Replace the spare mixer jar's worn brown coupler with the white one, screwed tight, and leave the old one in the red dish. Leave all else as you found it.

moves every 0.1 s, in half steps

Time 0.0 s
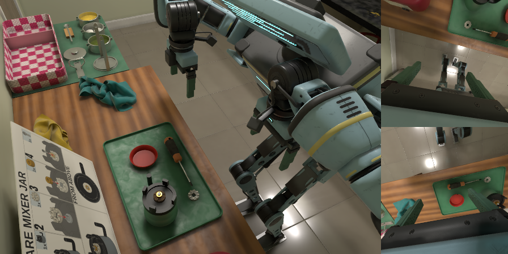C547 R496644428500600500543500410110e485605502 L550642363500600500457500590110e589606299

hold
R500496500e495508497 L500496500
R500484500e485518489 L500484500e487502499
R502470501e483518483 L500470500e481500498
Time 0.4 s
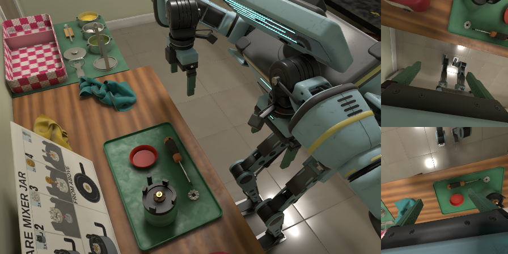C547 R496641428500600500544500410110e483607501 L550639364500600500457500590110e588606299

R500458500e486508482 L500460500499500502500e484486501
R502448501499500502500e490496480 L502448501e489474504
R503446499e493488481 L502446501e491468505
R502450501e498482486 L502450501e494468504
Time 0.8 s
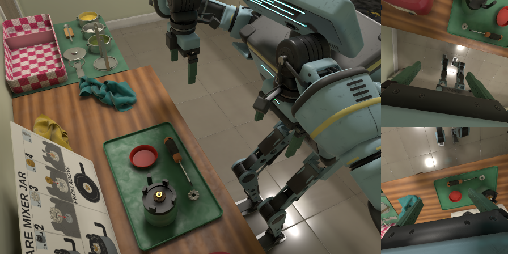C547 R497630428499600499544500410110e481606497 L550628364499600499457500590110e585601300

R500454500e501476489 L501456498e498466504
R500456500e502474490 L500456500e500464504
R500458500e503474493 L500458500e500464504
R500458500e505472494 L500458500e502464505
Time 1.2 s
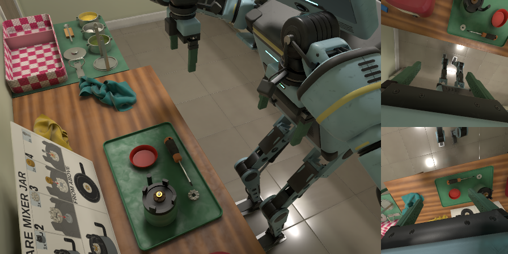C547 R497620428499600499543500410110e481601495 L550618364499600499457500590110e585594300

R500460500e507470494 L500460500e504464506
R500464500e507468499 L500462500e502466505
R500466500e510466502 L500464500e504470506
R500472500e510470502 L498472499e504476506
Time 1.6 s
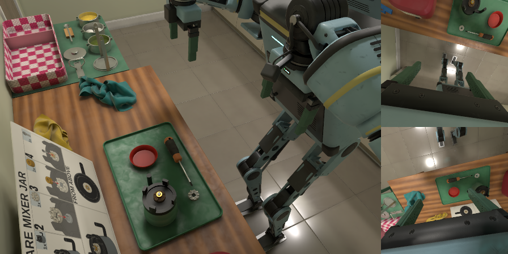C547 R497612428499600500544500410110e483593495 L550610364499600499457500590110e586586302

R498484499501500498500e511476505 L498484499e503486504
R496498498501500498500e508486506 L498496499501500498500
hold
R500506500 L499504497
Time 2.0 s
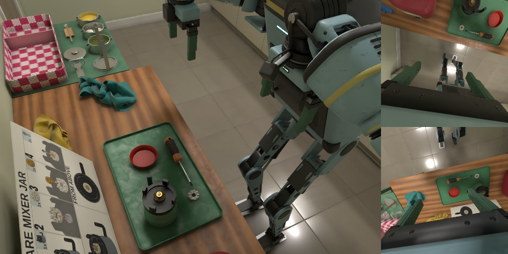C547 R496611428500600500543500410110e485591495 L550610364501600500457500590110e587584302

hold
hold
R498500504499512497460e503490508 L499500502500504500500
R495504506499528493460e506478525 L494506504500510500500e499496502
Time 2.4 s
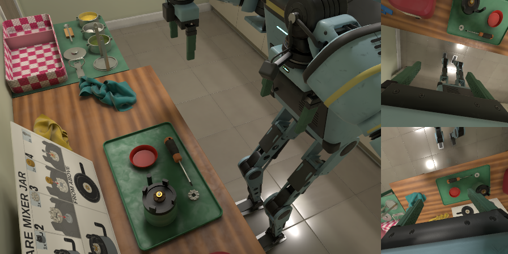C547 R496612428502600500538499407100e485590496 L550610363500600500459500591110e587585302

R491508509497548488460e513462544 L489512508500520500500e498490504
R489512515496564485467e517464554 L487516509500528500500e499488502
R487514518495576482500e512486554 L481522511500538500500e497486507
R487518518494580480500e509508551 L476528513500546500500e495484506
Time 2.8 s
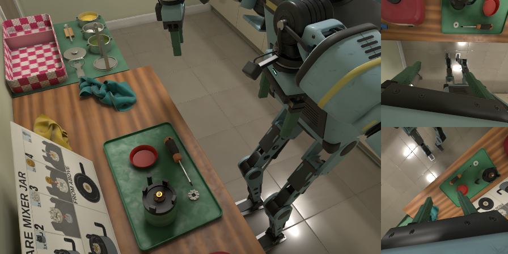C547 R494614431511599495495495400060e487584506 L547613365501600500478500597110e586582303

R484518515494582480500 L473530514499550502500e494482508
R484516515494582480500 L473530514499550502500e485496508
R486516516494582480500 L475530515500550500500e476510509
R484516515497582479500 L475532515500550500500
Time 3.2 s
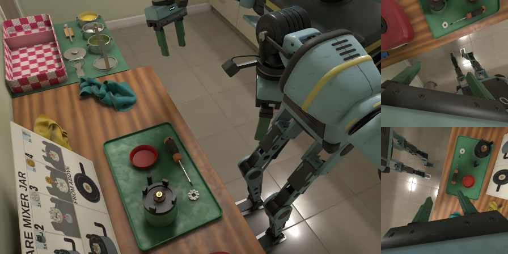C547 R491619435519596479431498428060e490588518 L541621369500600499521501598110e583582305

R484516515500578476500 L473532514500550500500
R483516517503576470500 L474532512500552500500
R485516517505576465500 L474532512500552500500
R487516518510574460500 L473532514502550501500
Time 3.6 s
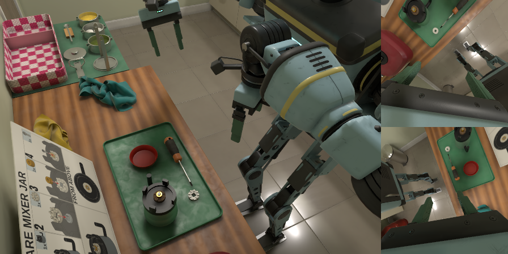C547 R487622438526591468405520478060e493592526 L535629372500600499557500582110e576587307

R486516516511572459500 L475530515502550501500
R486516516510572456500 L475530515499550502500
R485516517510572456500 L473532514499550502500e478516514
R483516517511572459500 L476530513500548500500
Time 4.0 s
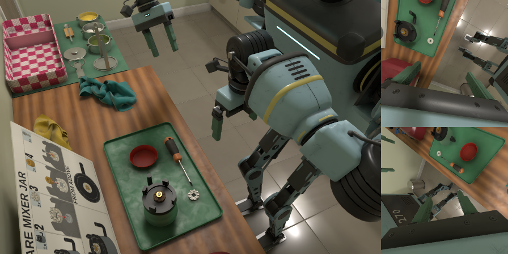C547 R485625441535584459415547525060e496595532 L530635375500600500581500559110e571593310

R484514515510568460500 L481524511500540500500
R485514513509564462500 L483520508500532500500
R489510510506548472500 L489514506500522500500
R492506507504530482500 L494508504499514502500
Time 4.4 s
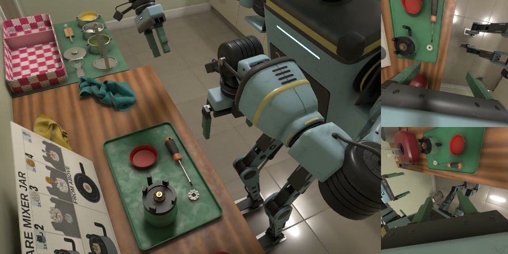C547 R481628444536577447453563562060e499598538 L526639377500600500593500536110e568596312

R496502503502514490500 L497504501
L500502500500502500500
hold
hold
B501499500
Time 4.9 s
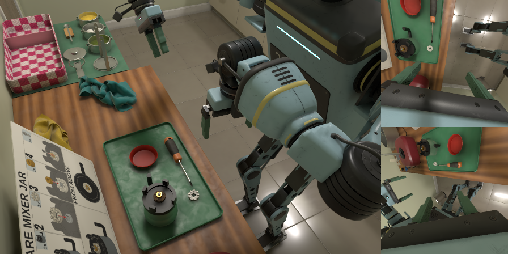C547 R481629444536577447457564564060e500598539 L526640377500600500594500534110e568596312

B508495504
B521488511
B534481518
L487504500 B543476523
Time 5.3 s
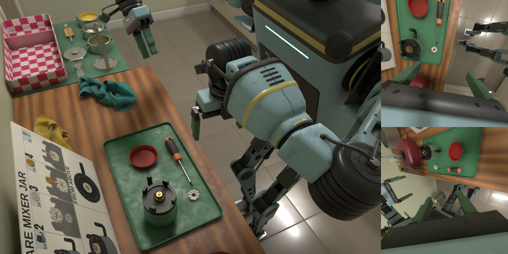C547 R469628440538577448455564562060e488598536 L517640375499600500593501537110e562596312

B546475524
B542477521
B531482516
B518489510
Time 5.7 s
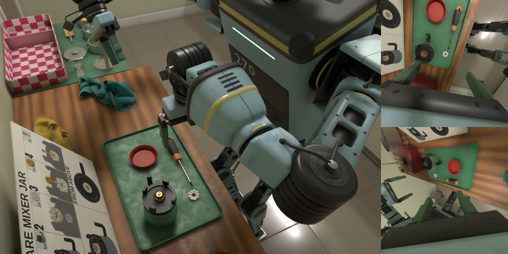C547 R449629433541577451451564559060e461598530 L500640371500600500590500543110e550596310

hold
hold
hold
hold
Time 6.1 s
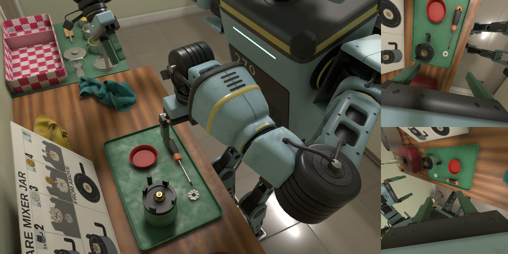C547 R450628433541577451451564559060e459598529 L502640371500600500590501543110e549596310

hold
hold
hold
hold
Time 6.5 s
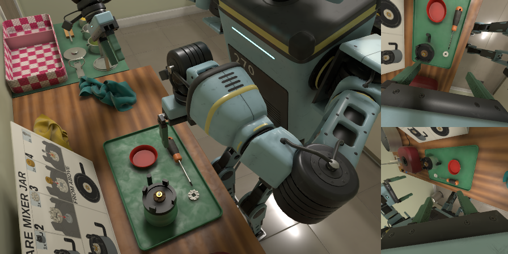C547 R450628433541577451451564559060e459598529 L501640371500600500590500543110e549596310

L499510506500500500460
L496524514500500500460
L494542526500500500460
L493556534500500500460
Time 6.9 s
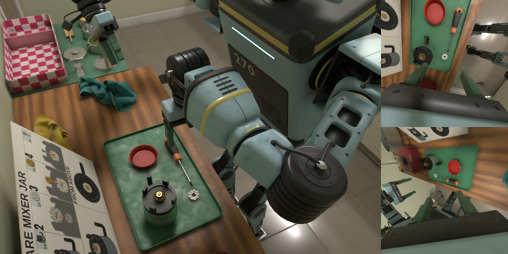C547 R449629433541577451451564559060e459598529 L500646375500600500590500543073e546599312

L492568540
L491572542
L490574544
L490572544
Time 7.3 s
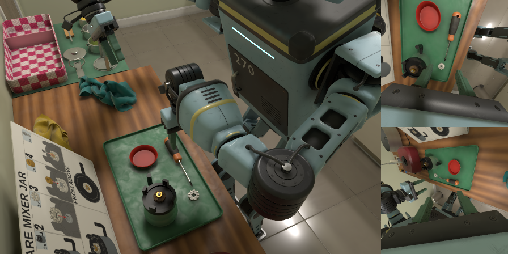C547 R449629433541577451451564559060e459598529 L499662385500600500590500543055e540608317

L491568542e473534529
L493562539e476530527
L494548528e484524521
L497530516
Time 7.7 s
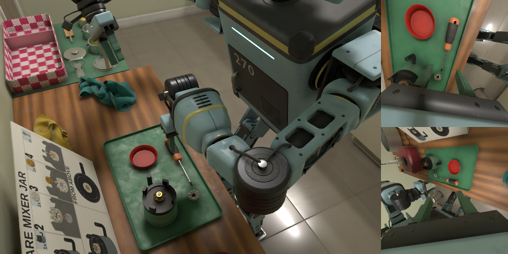C547 R449628433541577451451564559060e459598529 L497674392500600500590500543055e535615323

L498512508
hold
hold
hold
L497510505500500500488
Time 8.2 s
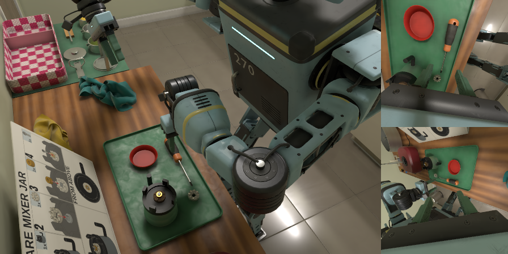C547 R449628433541577451451564559060e459598529 L497675393500600500590500543055e534615324

L494526513
L490546522
L486560529
L486568529
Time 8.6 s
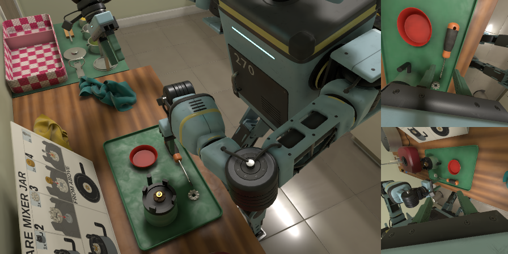C547 R449629433541577451451564559060e459598529 L495685397500600500590500543043e532621329

L488566525500500500500
L491558518
L496548509
L498540504
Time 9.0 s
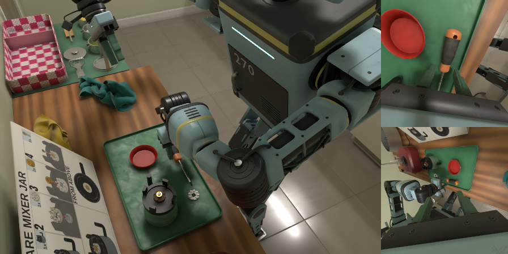C547 R449628433541577451451564559060e459598529 L493697401500600500590500543043e530629334

L500534500
L500526500
L500516500
Le497496501
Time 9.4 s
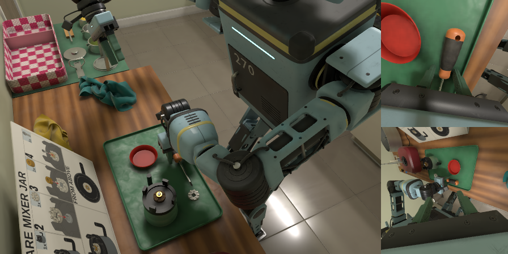C547 R449628433541577451451564559060e459598529 L493703401500600500590500543043e531632335

hold
L500500500
hold
L500500500500500500460
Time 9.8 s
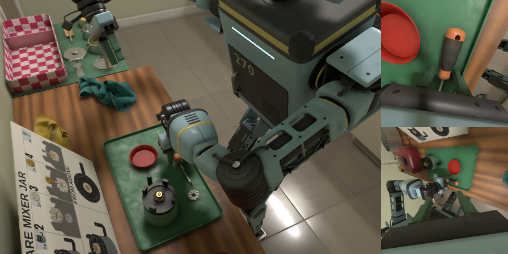C547 R449628433541577451451564559060e459598529 L493704401500600500590500543043e530631335

L500500500500500500460
L500500500500500500466
hold
hold
hold
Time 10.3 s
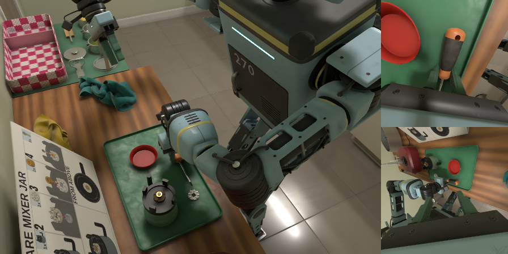C547 R449628433541577451451564559060e459598529 L493703401500600500590500543026e530631335

L500490500
R501500498 L500480500
R506500492 L498462499502498501500
R513502482 L495446497507498503500
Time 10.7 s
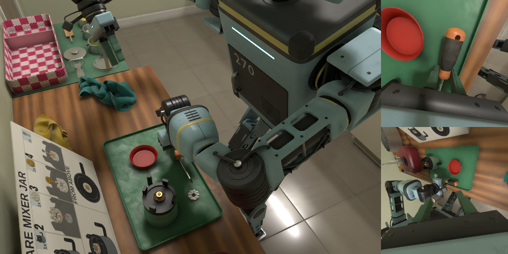C547 R450629432541577451451564559060e459598529 L493697401499600501590500544026e530629334

R522502466502500501500 L487434494517496510500
R529502452 L478426490527492517500
R534502445501500503500 L472418485537488524500
R537502445 L466412484545486530500
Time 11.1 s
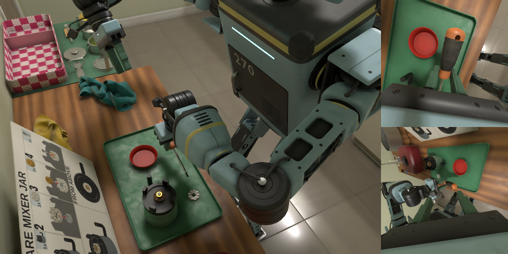C547 R457629422540578452450563560060e455598523 L488680399484596524587502550026e538625323

R537502445502500501500 L464410483549486532500e574498436
R535502444502500501500 L463410480547486531500
R534502445501500503500 L463412480545486530500
R532504451e487486456 L468420483542486529500
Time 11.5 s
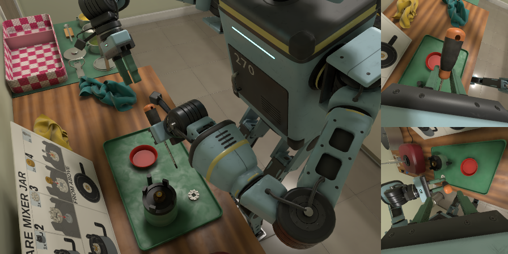C547 R465630410539579453450562561060e451596513 L480661395460576552580501560026e553626311

R524502463 L476438486532490522500
R516500476 L486460491520494514500
R507500490500502500500 L493480497510496507500
hold
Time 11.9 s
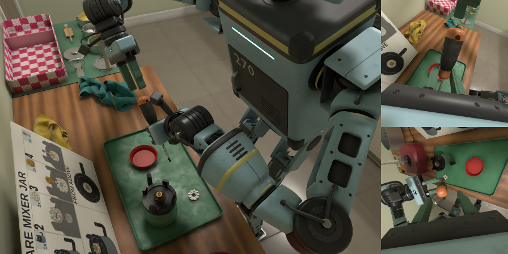C547 R467630405539579453450561561060e450594507 L477653393451564559577500564026e560628308

hold
R500500500
hold
R504506495
R510514489
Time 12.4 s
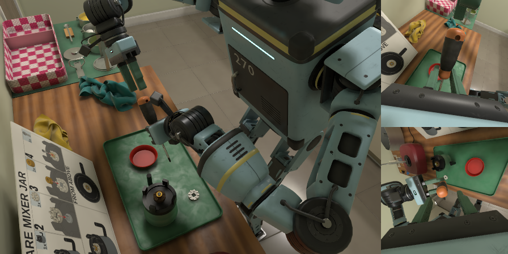C547 R468630405539579452450561561060e450594507 L477653393451564559577500564026e560628308

R516528481 L498500499
R521536474
R524542472
R525542470
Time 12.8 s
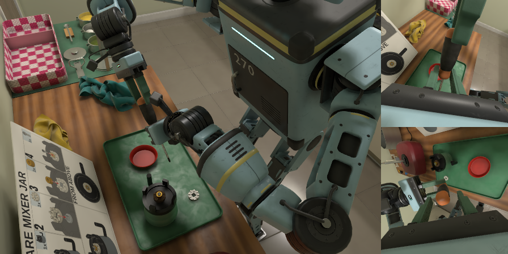C547 R472638399539579453450561561060e449597502 L477653393451564559577500564026e560628308

R523542471499500502500
R522538473
R516528479
R510520487
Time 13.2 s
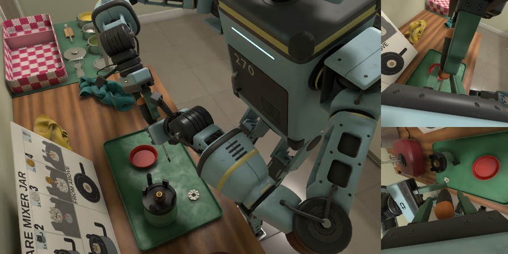C547 R477646393539579453450561561060e447600496 L477653393451564559577500564026e560628308

R505510494
hold
hold
R499500502500500500460
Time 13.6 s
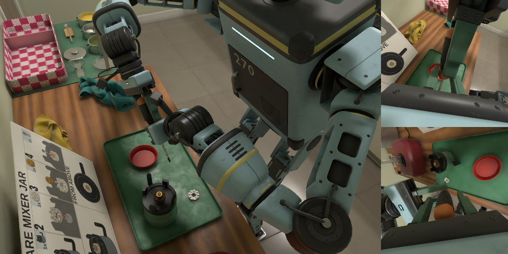C547 R477647393538579452450561561060e447600495 L477653393451564559577500564026e560628308

R499500502500500500460
R499502502500500500460
R500500500500500500464
R500500500
hold
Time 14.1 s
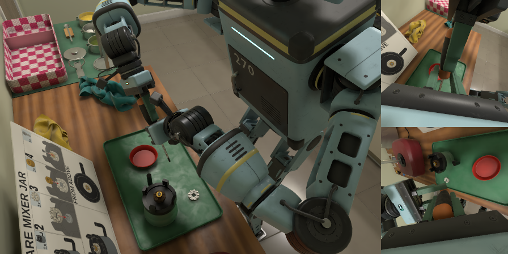C547 R477647393538579452450561561029e447600495 L477653393451565559577500564026e560628308

hold
L500500500500500500518
hold
hold
hold
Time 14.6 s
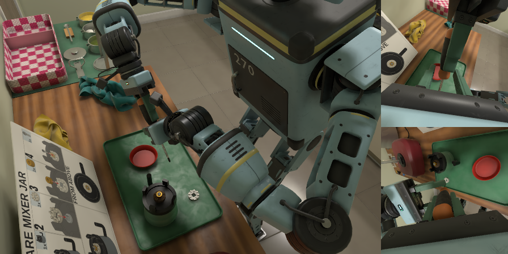C547 R477647393538579453450561561029e447600495 L477653393451565559577500564044e560628308

hold
hold
L504496497
L508490493
L514482484
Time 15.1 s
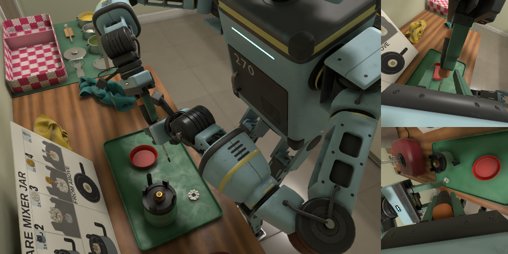C547 R477647393538579453450561561029e447600495 L478652392451565559577500564044e561628307

L523472475
R501498494504500502500 L531472466
R502496481506500505500 L537480458e554480475
R506494463513500510500 L544494452e565484475
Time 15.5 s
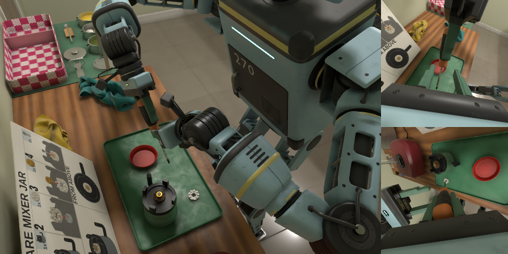C547 R477647390536582455448558563029e447599492 L485647384451565559577500564044e569624302

R510492445521500516500 L552508447e577492477
R512488433527500524500 L555520444e585498480
R513484426528500524500 L555522444500498500500e586496485
R511484425528500524500 L554522446e585492489
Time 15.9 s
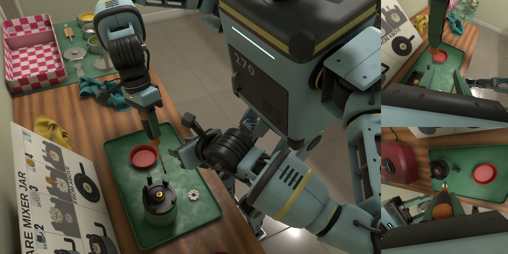C547 R479644375522594474440535572029e450588469 L497651371451565558576500565044e587623298

R511486425528500524500 L551522449e583490493
R510484427528500524500 L540518457e565490498
R511482430527500524500 L527512471500498500500
R510486441521500521500 L517508483
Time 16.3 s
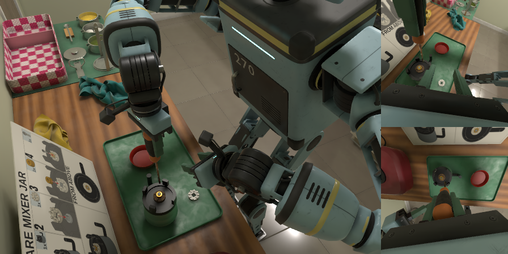C547 R482641360506600495437508577029e464581441 L504654363450564558576500565044e601621297

R508490460515500516500
R503494479509500509500
R499496493
hold
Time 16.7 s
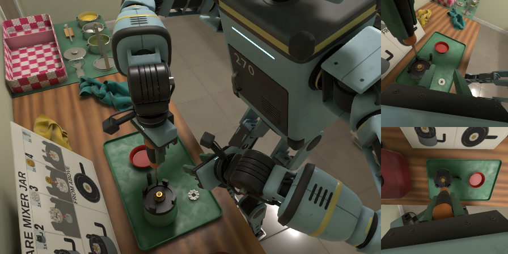C547 R482640356500600500436500577029e472580431 L505655363450564558576500565044e602620297

R500500500
hold
hold
R502506496500524500500
R504514491500548500500
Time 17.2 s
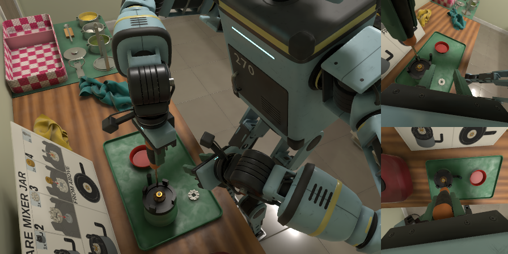C547 R483640355500600500442500581029e473580431 L505655363450565558576500565044e602620297

R505516489500556500500
R505516489500552500500
R503508495497530501500
hold
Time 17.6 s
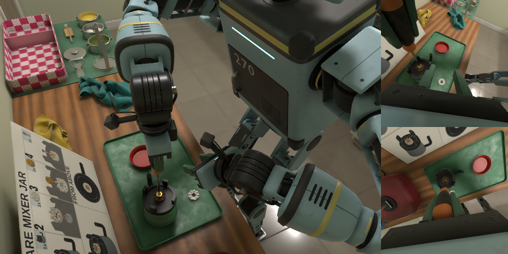C547 R484643353500600500473500596029e474581429 L505655363450565558576500565044e602620297

R499498502500502500500
R500500500
hold
hold
hold
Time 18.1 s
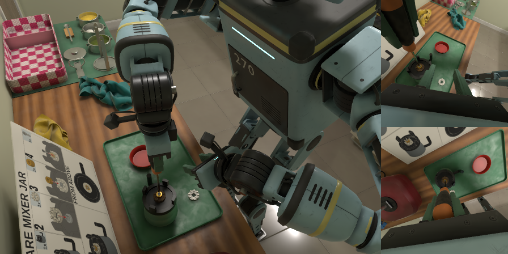C547 R484643353500600500474500597029e474581429 L505655363450565558576500565044e602620297

R498504499500506500500
R498508499500510500500
R498512499500508500500
R500514500
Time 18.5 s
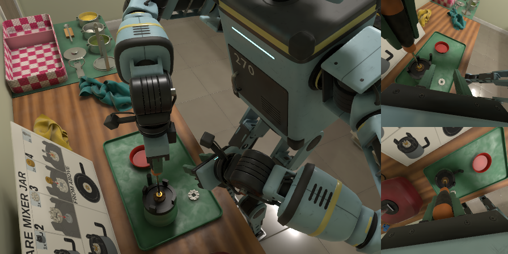C547 R483645353500600500479500598029e474582429 L505655363450565558576500565044e602620297

R500512500
R500508500500492500500
R500508500500454500500
R499508502500412500500
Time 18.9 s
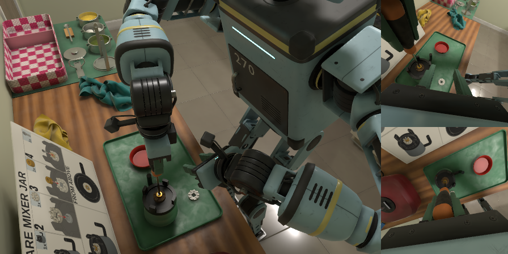C547 R483646353500600500465500594029e474583429 L505655363450565558576500565044e602620297

R499508502500392500500e492512503
R497508501500388500500e495510502
R497508501500388500500
R497508501500388500500
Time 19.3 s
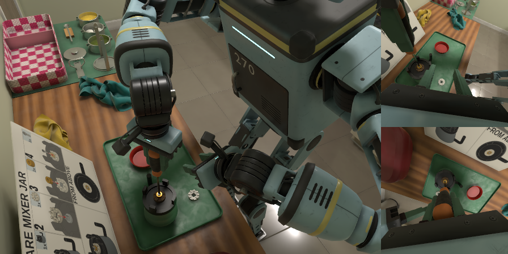C547 R483646354500600500408500539029e473585429 L505654363450565558576500565044e602620297

R496508498500390500500
R496508498500390500500
R499506497497388501500
R499506497498386499500
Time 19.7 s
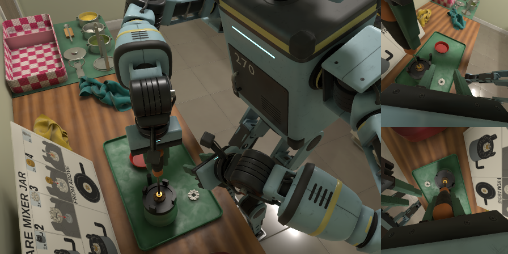C547 R483646354500600501409500458029e472588429 L505655363450565558576500565044e602620297

R499506497498388499500
R501506498498388499500
R501506498498390499500
R501506498499388497500
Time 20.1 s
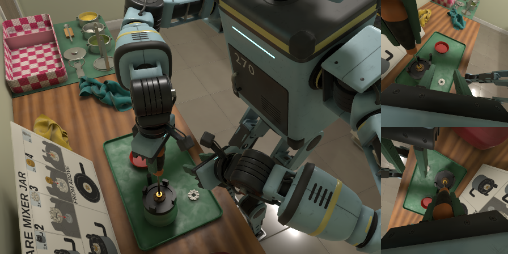C547 R483646354499600501470500405029e471590429 L505655363450565558576500565044e602620297

R502506496499388497500
R502506496499388497500
R504506497499388497500
R503506499499388497500
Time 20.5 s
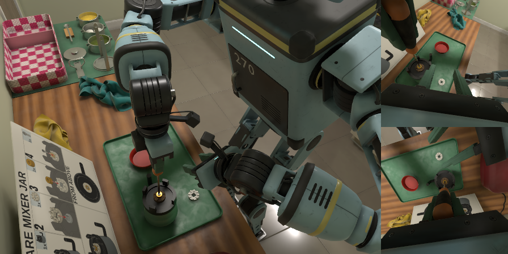C547 R483646354499600501551501414029e471592429 L505655363450565558576500565044e602620297

R503504499499388497500
R504504497499396497500
R504496497501434498500
R503486499499482497500
